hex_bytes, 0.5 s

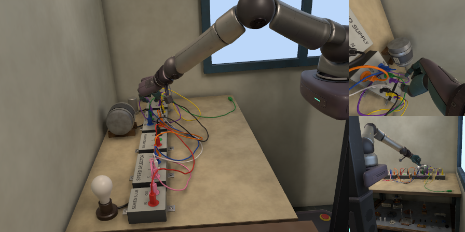R -128 444 1196, 4 72 69, -100 2 3, 11, tips 15 28 124, 15 65 125, 6 44 74, -10 40 66, -21 39 59. Base. Camera 580, -3 40 92, 100 8 0

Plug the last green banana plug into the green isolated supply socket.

4A63609367B88DE7A0E1C800800800800800800800800800800800800800800800800800800
